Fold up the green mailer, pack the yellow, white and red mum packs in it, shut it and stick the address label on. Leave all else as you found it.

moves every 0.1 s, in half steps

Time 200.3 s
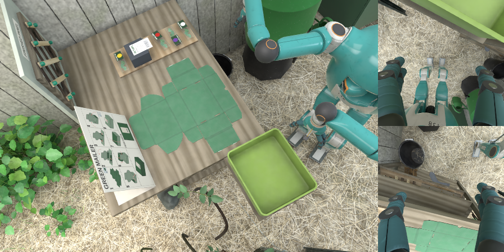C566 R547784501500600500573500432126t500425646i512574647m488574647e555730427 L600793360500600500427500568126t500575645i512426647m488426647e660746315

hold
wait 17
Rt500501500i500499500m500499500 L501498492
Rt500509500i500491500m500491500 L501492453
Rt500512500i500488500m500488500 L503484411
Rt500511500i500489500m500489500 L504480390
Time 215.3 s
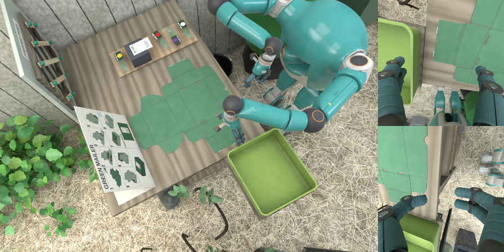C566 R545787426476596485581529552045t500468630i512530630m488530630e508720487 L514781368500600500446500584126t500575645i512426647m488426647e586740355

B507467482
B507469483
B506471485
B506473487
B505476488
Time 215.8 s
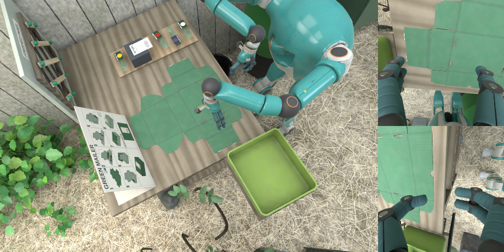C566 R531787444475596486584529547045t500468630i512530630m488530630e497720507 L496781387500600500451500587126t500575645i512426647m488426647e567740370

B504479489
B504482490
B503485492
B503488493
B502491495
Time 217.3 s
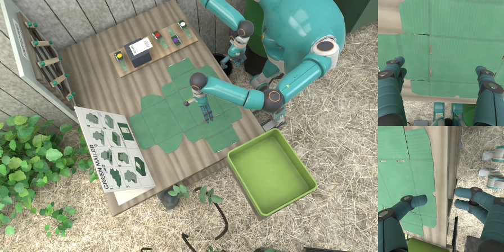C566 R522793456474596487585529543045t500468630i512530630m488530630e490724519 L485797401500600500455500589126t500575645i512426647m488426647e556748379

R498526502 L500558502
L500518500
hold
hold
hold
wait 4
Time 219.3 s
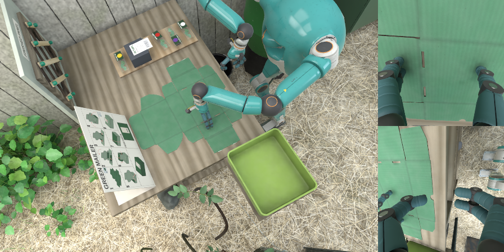C566 R522797456474596487585529543045t500468630i512530630m488530630e490726519 L485814401499600500456500590126t500575645i512425646m488425646e557757379

L518520515m500503501
L530520524500502498500i500503501
L539520533m500504502
L542520536501502496500t500498501m500505502
L544522538501504496500i500504502
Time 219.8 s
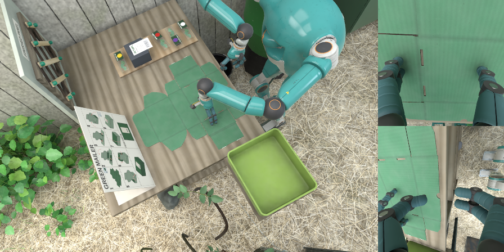C566 R521797456474596487585529543045t500468630i512530630m488530630e490726519 L491814407498600499456500590126t500577645i512424646m488423645e560757375

R498500500 L546522540t500496502i500505502m500507503
L549520541501504496500
L539520533t500495502i500506502m500508503
L523522517i500507503m500509504
Lt500494503
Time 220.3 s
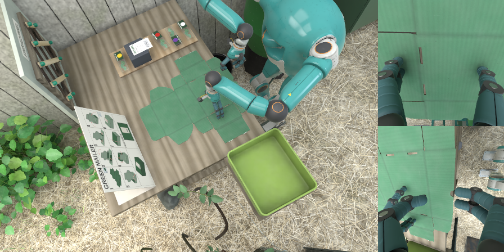C566 R521797456474596487585529543045t500468630i512530630m488530630e490726519 L499814415499600499458500591126t500578644i512424646m488423645e562758373

Li500507503m500510504
Lt500493503i500508503
R498522500 Lm500511504
R496562503498500500500 Lt500492503i500508503
R496588503e490552487 Li500508503m500511504
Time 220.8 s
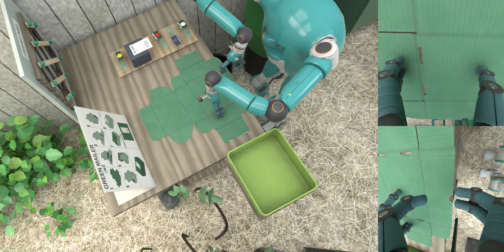C566 R521806456474596487585529543045t500468630i512530630m488530630e489730518 L499814415499600499458500591126t500577645i512424646m488424646e562758373

R496590501e492554485 Lt500491503m500512504
R489568496e493544493 Li500509503
R476532489e495522505 L508520503t500490503m500513504
R474504486e497502508 Lt500490504
R480486489e499490508 Lt500490504i500509503m500513504
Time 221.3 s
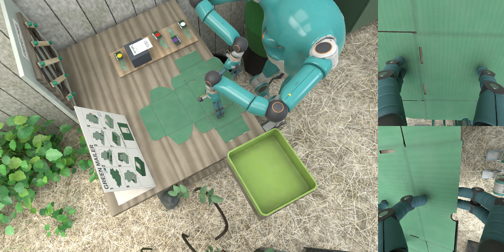C566 R518818455474596487585529543047t500468630i512533631m488533631e487739517 L500814415499600499458500591126t500577644i512426646m488425646e562758373

R480472491e501480510 L507522503t500490504
R485462492i500497500m500498500e502472512 Li500508503m500512504
R480456489t500504500i500495500m500495500 Lt500489504
R472452486t500504499i500498499m500498499
R463452481t500509497i500493498m500493498
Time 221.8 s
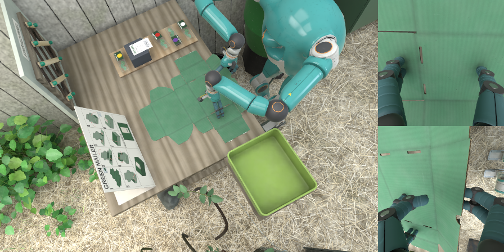C566 R512806452474595486585530543044t500471629i512533632m488532632e488733520 L500814415499600499458500591126t500576645i512426646m488425646e562758373

R456456478498500502500t500514494i500487495m500487495 Lm500513504
R450464473t500517493i500483494m500483494 Lt500489504
R443476470499500504500t500511495i500487495m500487495 Lm500513505
R443486470497500505500t500490505i500501502m500502502
R445500472497500507500i500506503 Lt500488505i500508504
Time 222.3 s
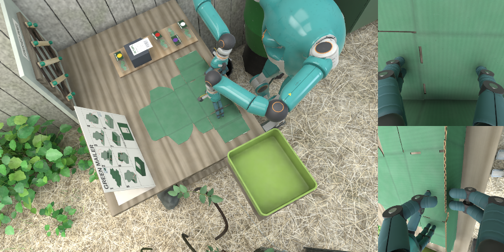C566 R498800445470594484584533542024t500482626i512523629m488522629e488731522 L500814415499600499458500591126t500576645i512426647m488425647e562758373

R450510475497500507500i500507504m500508504e499506494
R459520480497500507500i500504502e499508494
R469522484i500503502m500503502 Lt500489504
R476520487m500502501 Li500508502m500513504
R485518492i500500501 L506522501
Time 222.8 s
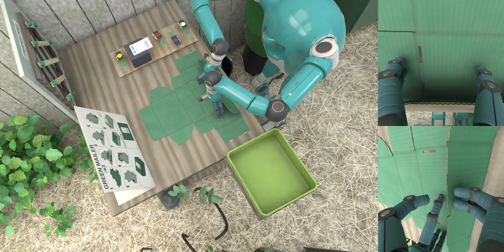C566 R490803441467593483583537542040t500472630i512529631m488530631e488733520 L500814415499600499458500591126t500575646i512426647m488426647e562758373

R493510495m500499500
R504502501502500498500i500498501 Lt500490503
R518490510503500493500m500498501
R533484517504500489500i500498500m500498500
R544486524506500487500 Li500506502m500512503
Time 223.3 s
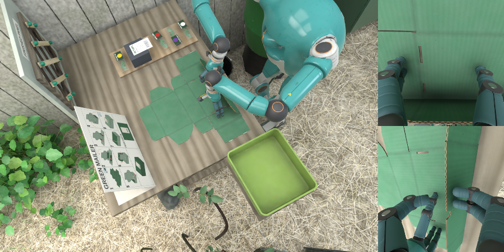C566 R495801444473595486585531543038t500472630i512527631m488528632e488732521 L500814415499600499458500591126t500575646i512427647m488427647e562758373

R548492525506500487500i500499500
R548498525508500487500m500499499
R541484530508500485500 Li500505502
R528454538509500480500i500499500e502472530 Lt500491503m500511504
R515448534510500482500
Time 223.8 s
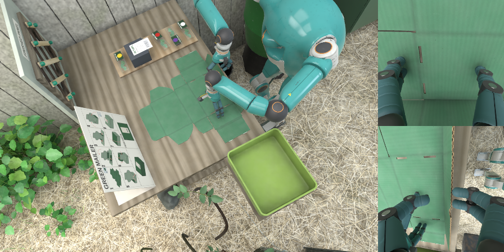C566 R506794453487599493588515544037t500472630i512526631m488526631e488728525 L500814415499600500458500591126t500574646i512427647m488427647e562758373

R506472515
Li500505501
Lm500510503
Lt500492502
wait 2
R498502498 Li500503502
Lt500493503
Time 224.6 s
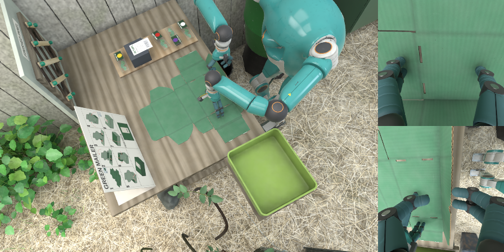C566 R507792454489599494589512545037t500472630i512526631m488526631e488727527 L500814415499600500458500591126t500574645i512427647m488427647e562758373

hold
Lm500509504
Li500503501
R496502501t500503500i500498500m500497500 L504514497t500492501i500505500m500509502
R492500511502500500500t500503499i500497499 L497472490501496496500t500487500i500512500m500513500
R487500524506500499500t500502500i500498500 L489422483501492496500t500488500m500511499
R487498532508500499500t500503498i500497498m500498499 L492390487500490500500t500491499i500510499m500508498
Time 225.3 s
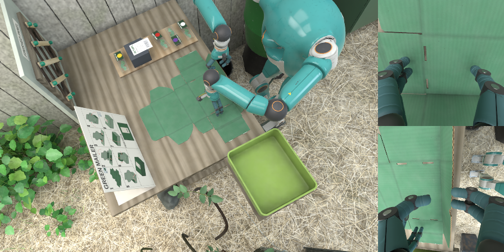C566 R505792456489599496589511545032t500475629i512524631m488524630e488727529 L499806413501600500456501590108t500563646i512437648m488438648e561754373

R489500532508500499500t500501500i500499500m500500501 L505394495500486500500t500494499i500509499m500508499
R488500530506500499500i500501500m500500501 L522426497498472500500t500495500i500510500m500511500
R486502530506500499500t500499501i500501501m500500501 L536460495494456501500t500494500i500511500m500512500e524460482
R486502530508500499500 L548488495492442501500t500493500i500512499m500512499e531462477
R487500532508500499500 L554502494492434503500t500492500i500511496m500511494e533476475
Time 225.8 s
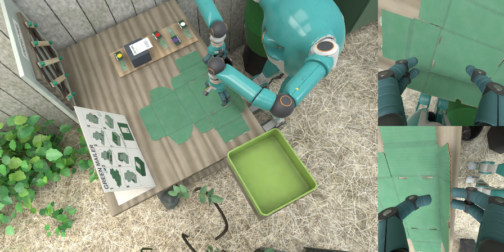C566 R502792465490599502589508546031t500475629i512524631m488524631e488726535 L506789412501600496429503570086t500555646i512452647m488452647e565741370

R488502530508502499500 L557510492492432503500t500492500i500512490m500512489
R486502530508502499500 L559510491492430501500t500492499i500513485m500513485
R486498530508500499500 L556508494492430501500t500492496i500511488m500511489
R487500532508500499500 L556508494492430501500t500491492i500510493m500511494
R488500530506500499500 L555508492492430501500t500491489i500508497m500503498
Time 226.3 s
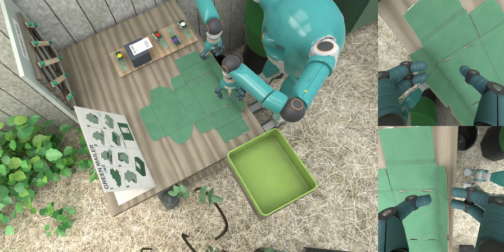C566 R498792474491599509589503545032t500475630i512524631m488524631e488726541 L521791410503599489401504512055t500542642i512470632m488471631e574740364

R488500530506500499500 L557508492490428501500t500488487i500504499m500505499
R486500530508500499500 L557508492490430501500t500490491i500504500
R486500528508500499500 L551508492492434501500t500492495i500502500m500503500
R492500517 L532506495496458501500t500494499
Lt500502503i500503499m500503499
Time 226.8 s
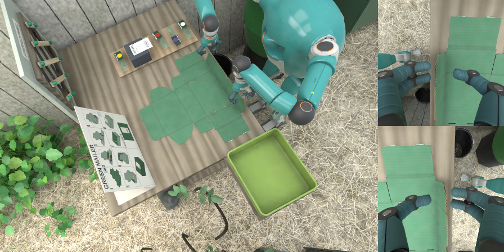C566 R495791482492599515589500545032t500475630i512524631m488524631e488727546 L535792408509598485410501456035t500528629i512476631m488476631e580738361

Lt500497500i500501500m500501500
hold
Li500499500
hold
hold
R500500500
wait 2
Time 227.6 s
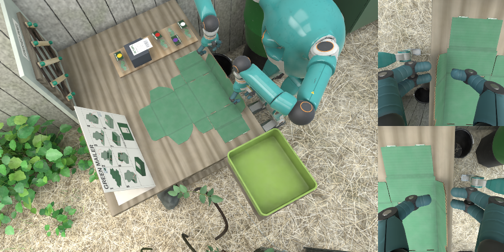C566 R495791482492599515589500545032t500475630i512524631m488524631e488727546 L535793408509598485411501455032t500525630i512476631m488477631e580739361

R504518501500502500500t500502499i500499499m500498499e500500498 L505518503500498500500
R507536505500504500500t500505498i500496498m500496498 L507536505500496502500t500497499i500503499m500503499
R507542505500504500500t500505500i500495500m500494500 L505542505498496502500t500497500i500503500m500503500
R505540503500504500500m500495500 L503538504t500490500i500505500m500505500e496514501
R502536502t500502501i500496501m500496501 L502536502500498500500t500496500i500504500m500504500e498512500
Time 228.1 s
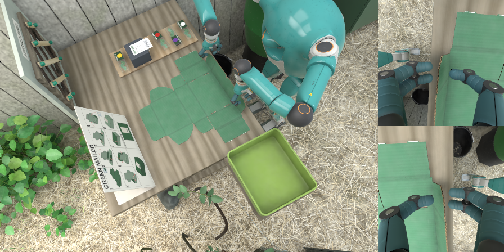C566 R496800482493599515590500543023t500480629i512520630m488519631e487729545 L536801409509598484412500453025t500521629i512479630m488479630e580742360

R502532500t500502500i500495500m500495500 L502532500t500497500i500505500m500505500e502512498
R500520500t500503500i500495500m500495500 L500520500t500499500i500505500m500505500
Rt500503500i500495500m500495500 Lt500498500i500505500m500505500
Rt500504500i500495500m500495500 Lt500497500i500505500m500505500
Rt500504500i500495500m500495500 Lt500497500i500505500m500505500
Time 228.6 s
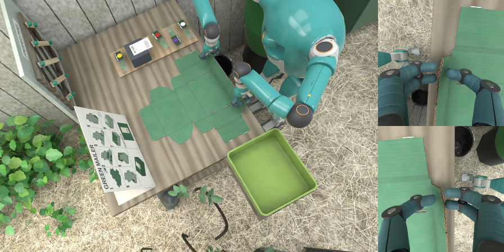C566 R496804482493599515590500543013t500483629i512514631m488512631e487731545 L536805409509598485412500452014t500517629i512486630m488486630e580744360

Rt500504500i500495500m500495500 Lt500496500i500505500m500505500
Rt500504500i500495500m500495500 Lt500496500i500505500m500505500
Rt500504500i500495500m500495500 Lt500496500i500505500m500505500
Rt500504500i500495500m500496500 Lt500496500i500505500m500505500
Rt500501499i500499499m500498499 Lt500500499i500501500m500502500
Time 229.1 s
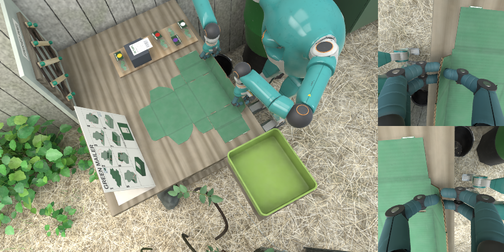C566 R496804482492599515590500543002t500488630i512508631m488507631e487731545 L536805409509598485412500452003t500512630i512492631m488493631e580744360

Rt500506496i500495497m500495496 Lt500496497i500503498m500503498
Rt500510492i500492494m500491493 Lt500491493i500507495m500506495
R498500498500494500500t500512491i500491494m500490493 L498500498500506500500t500488492i500509494m500508494
R488494490500464500500t500513492i500490494m500490494 L485494494500536500500
R479490479500430498500i500491495m500491495 L471490492500570500500t500488493i500509495m500508496
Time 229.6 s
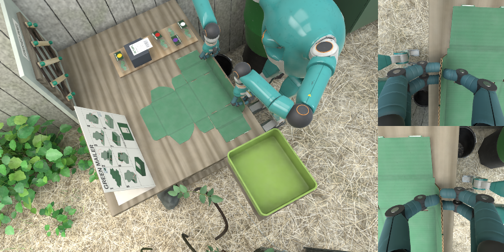C566 R495803482490598514585501552000t500489629i512506629m488504629e487731545 L535804408507598484407500462000t500511629i512494629m488495628e580744360

R478488471500410498500i500491496m500492496 L463488495500588500500i500509496m500507497
R481488464500406500500e501494490 L460486502500592500500m500508497
R486488460498406500500 L461488508500596500500
R492488459498404500500 L462490514500598500500e493496505
R498492458498404500500 L463492522500596500500e493494505
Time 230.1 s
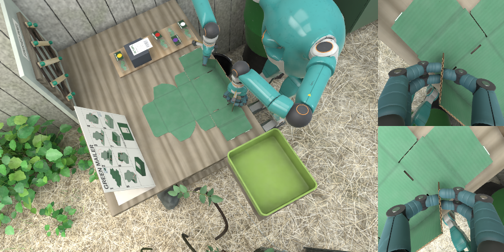C566 R490800473483598502516500599000t500490629i512505629m488505630e487731543 L525802408492598484411500546000t500510629i512495629m488495630e579743361

R504494457500406500500 L468494527500596500500e493498505
R510496458500406500500 L474496528500596500500e494502503
R515500461500406498500i500493497m500490494 L478500532500594500500i500507497m500509495e496506501
R521500467498408498500 L485500535500594500500
R524502470496408501500 L491502534500594502500
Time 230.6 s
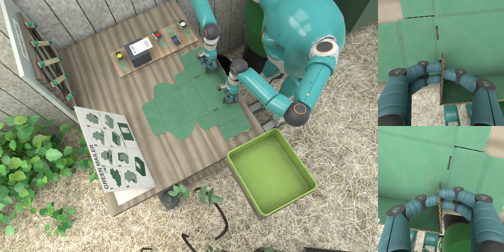C566 R493799462487598488433500574000t500490629i512505629m488505630e486733541 L518801416483598496481501598000t500510629i512495629m488495630e577744362

R527506478496408501500 L496506531503592504500
R526506482494410499500 L502506528503590504500
R521506489490414498500e499514518 L505506523507586505500
R515504494487420494500 L505506519513582504500
R514502496488428488500 L506504513516574502500t500488490i500511495m500507495e515514492
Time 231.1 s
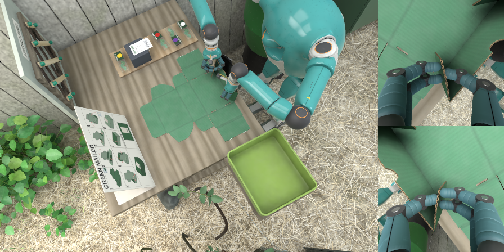C566 R500801457503597477400503502000t500488631i512507630m488504630e485738544 L518802424484597516558496582001t500512631i512491630m488497629e580748360

R509502495489436483500t500514488i500490495m500493495 L503506510518566499500
R503504495494460489500 L501506506512542500500t500485488i500513494m500504497
Rm500497499 Lm500501500
R498502498500502500500 L500506502498502500500
R496502499502512502500 L500506500494494501500t500483486m500499502
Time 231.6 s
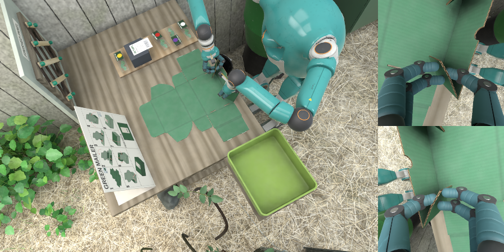C566 R501801457516595474404510475003t500486632i512510630m488501628e485741546 L518802425489595529577489563003t500514633i512489631m488499627e581750359

R492502499507528507500t500517486i500487495m500499501 L497504496490476499500
R486500500510548511500 L495504493486454500500i500516493
R480500503510566511500 L494504487484436500500
R479498505511576508500 L493500479486424498500
R473496508511584504500i500490495m500495498e503472479 L492498473489416496500t500486488i500512493m500504499
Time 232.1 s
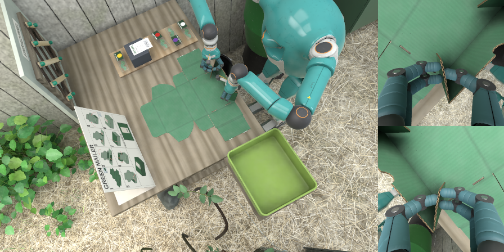C566 R497801457497598478403502523000t500489630i512507631m488504630e485737543 L517802422481598511540497592000t500511630i512492631m488496630e579747360

R470498513508590501500 L491498469493410495500
R468500519506594499500 L495498464497406496500t500488491m500507497e491484507
R471500521504590497500t500510493i500493496m500495498 L499500464500410498500t500491494i500507496m500505498
R482500513502556500500t500503498i500498499m500498499 L498498476500444500500t500497498i500502499m500502499
R495500505500520500500t500499501i500502501m500500499 L499500492500480500500t500501500i500499501m500500499
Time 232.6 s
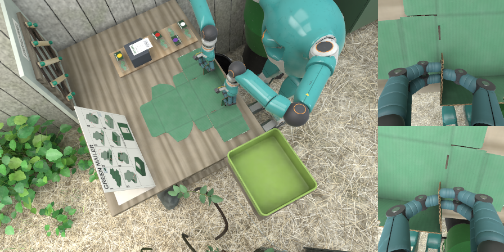C566 R490800462485598490445500584000t500490629i512505630m488505631e486733540 L516802413483598494466500594000t500509628i512494630m488494631e577744362

R500500500t500497500i500503500m500501499 L500500500t500503500i500497500m500498499
Rt500496500i500505501m500503500 Lt500504499i500496500m500497499
Rt500495499i500505500m500504499 Lt500504500i500495500m500496500
Rt500493500i500508500m500511500 Lt500506500i500492500m500491500
Rt500497500m500508500 Lt500504501
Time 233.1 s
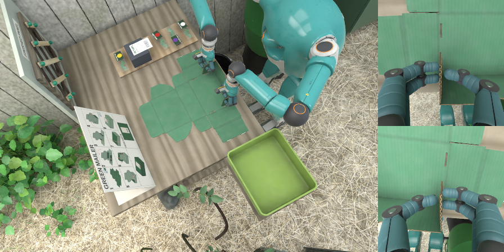C566 R489800462485598490447500585010t500484629i512511631m488510630e486733540 L516802413483598493465500594009t500515628i512488631m488489630e577744362

Ri500505500 Lm500495500
hold
R498494502502502500500t500498500i500504500m500503500 L502494498502498498500t500503500i500497500m500497500
R492460515501512496500t500489502i500511500m500511500 L508460485504488497500t500511501i500489500m500488500
R481428533499520492500t500486502i500514500m500514500 L515428463506480497500t500514501i500486500m500486500
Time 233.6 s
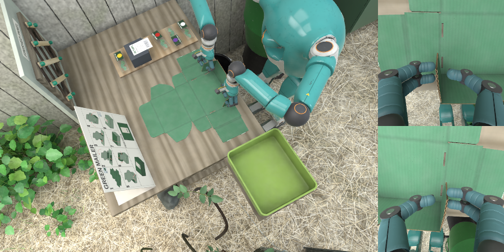C566 R489797463486599491450501586021t500480629i512519631m488519630e486732541 L516798412485599494461499592022t500520629i512481631m488481630e578742361

R452448558496514484500 L519446426513486494500
R425490578495504477500 L519490394521496489500
R414518586494500475500 L516518376525500488500
R416532585495498479500e516518570 L517532380521502493500
R429556581494498485500t500500499 L523556394516502496500e560516481
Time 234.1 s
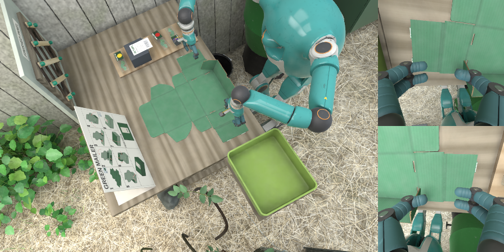C566 R471794483504599487456514589045t500468631i512530631m488530631e490734562 L521795385492599511455487588045t500532630i512470631m488470630e597742354

R445570569495500493500 L524570414508502501500
R468550541 L515548449502500502500
R490516514498500500500 L506516483
L502502498500500500500
hold
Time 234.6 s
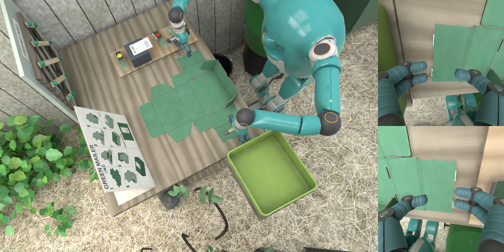C566 R463804493508598484456518588045t500469630i512530631m488530631e492738568 L525805373492598516456483588045t500532630i512470631m488470630e604745352

hold
R505524505502502500500 L494522503500502500500
R512546512500504500500 L491542505500504500500
R512552512500504500500 L491550505500504500500
R509542509 L493542505
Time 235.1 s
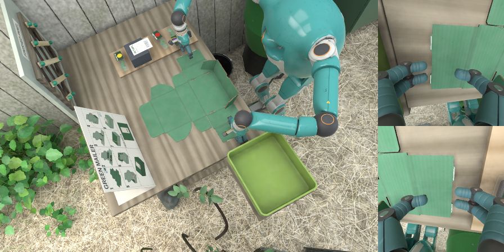C566 R465811495507598484458518589045t500469630i512530631m488530631e492740570 L523812374493598516458482589045t500532630i512470631m488470630e602748352

R507534503500502500500 L496532503498502500500
R504526499 L499526504
R503514493 L495514509
R506508487 L494506515
R509508480 L492506517
